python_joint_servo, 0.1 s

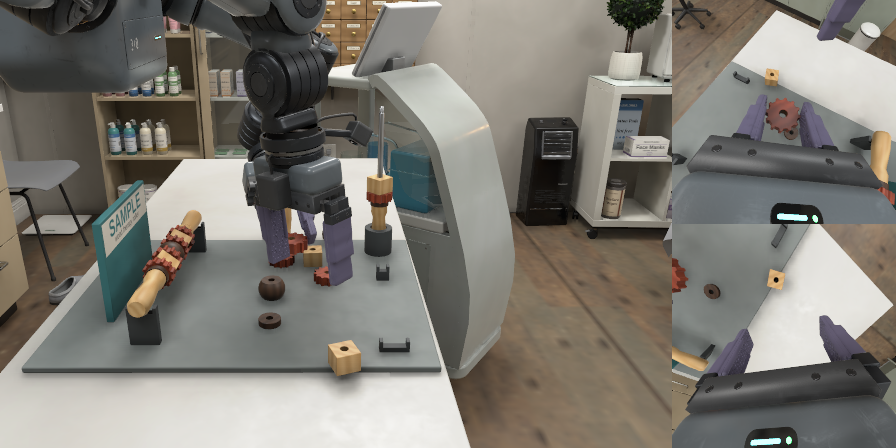R joints -32 111 17 130 -62 -1 -86, 358 -387 185, 9 0 -100, 71 -70 6, 94. L joints 65 11 -101 112 -20 -39 -99, 328 -220 148, 25 -76 -60, -95 -32 0, 47. Torso joints 477. Camera 384 -1022 476, 1 93 -36, 100 -1 0
right.servo_j([-0.559, 1.942, 0.292, 2.262, -1.081, -0.011, -1.503])
right.gripper.move(0.094)
left.servo_j([1.142, 0.201, -1.767, 1.947, -0.350, -0.681, -1.728])
left.gripper.move(0.047)
torso.move(0.477)

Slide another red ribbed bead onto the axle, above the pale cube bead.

right.servo_j([-0.561, 1.944, 0.293, 2.263, -1.081, -0.012, -1.502])
left.servo_j([1.190, 0.305, -1.707, 2.063, -0.445, -0.713, -1.622])
left.gripper.move(0.037)
